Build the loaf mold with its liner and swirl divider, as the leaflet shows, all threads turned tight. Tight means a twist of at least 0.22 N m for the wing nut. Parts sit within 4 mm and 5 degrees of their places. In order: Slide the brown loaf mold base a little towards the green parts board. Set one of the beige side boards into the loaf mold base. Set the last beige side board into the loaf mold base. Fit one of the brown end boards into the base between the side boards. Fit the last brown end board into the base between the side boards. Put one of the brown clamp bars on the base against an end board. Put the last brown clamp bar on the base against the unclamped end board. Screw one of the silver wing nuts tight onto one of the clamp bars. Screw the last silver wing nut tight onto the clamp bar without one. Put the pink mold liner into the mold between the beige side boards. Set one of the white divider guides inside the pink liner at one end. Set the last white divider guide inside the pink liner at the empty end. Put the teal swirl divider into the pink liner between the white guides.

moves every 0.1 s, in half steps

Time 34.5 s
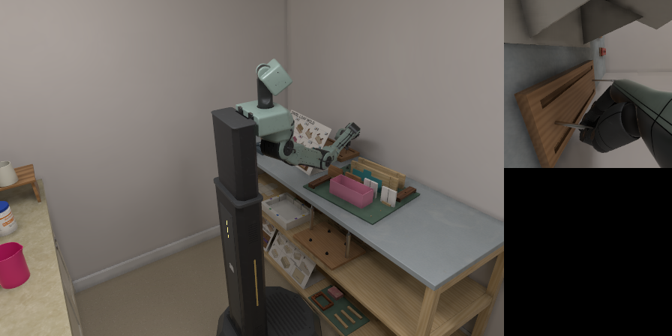C529 R638753781553569549432500574000t519551648i527564651m505562649r484562646e575721669

R501500476t504523490i499481493m500495498
R505500474
R510502473t503521491i499479492
R514502472i498479491
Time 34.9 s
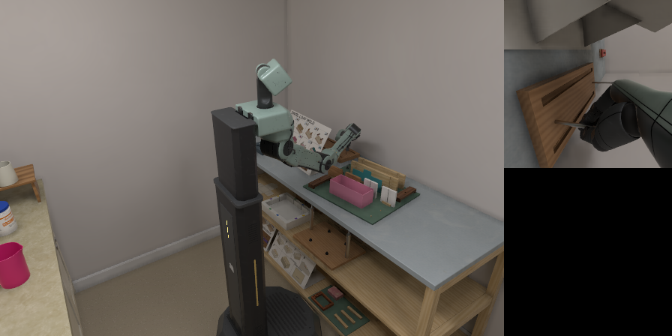C529 R638753777553569549432499574000t519554647i530565652m505561648r484559646e574725666

R514502470m501496498
R514502470i494479491
R514502472
R514502474i493480492
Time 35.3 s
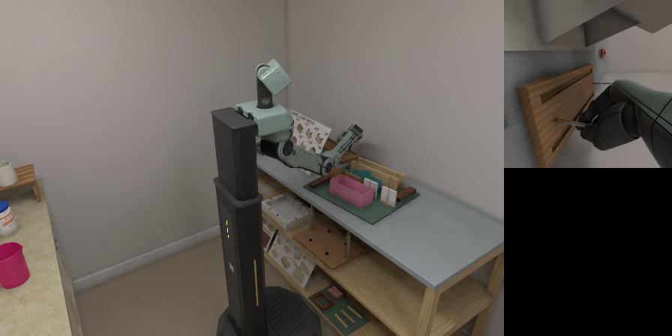C529 R640752773553569549432499574000t520557646i534563651m505561649r484559646e575727664

Rt502518492
R507502489t504517493
Rt505517492
Rt505518492
